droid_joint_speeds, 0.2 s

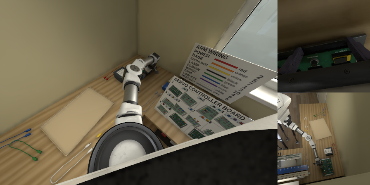R joints 7 85 111 43 94 70 93, 891 -285 23, 22 14 -96, -53 85 0, 100. Torso joints 688. Base. Head -15 55. Camera 239 -20 689, 56 -15 -82, -26 -97 0

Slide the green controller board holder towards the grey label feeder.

[0.01, -0.05, -0.03, -0.27, -0.02, -0.09, 0.41, 0.09, 0.000, 0.000, 0.000, 0.00, 0.00, 0.00]
